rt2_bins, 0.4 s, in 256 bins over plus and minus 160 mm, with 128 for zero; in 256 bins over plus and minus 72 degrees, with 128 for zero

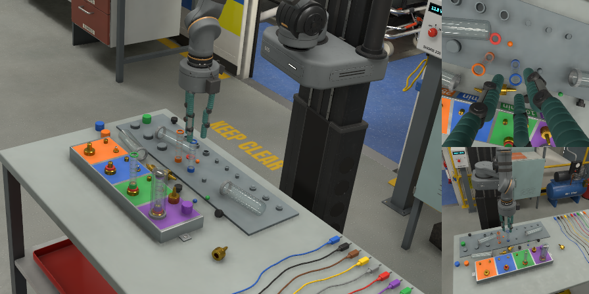R 461 124 128, 0 0 -100, -93 37 0, 35. Base. Camera 1232 1496 990, -46 -74 -50, -87 48 9

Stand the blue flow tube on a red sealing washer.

0 128 128 103 128 128 128 185 128 128 128
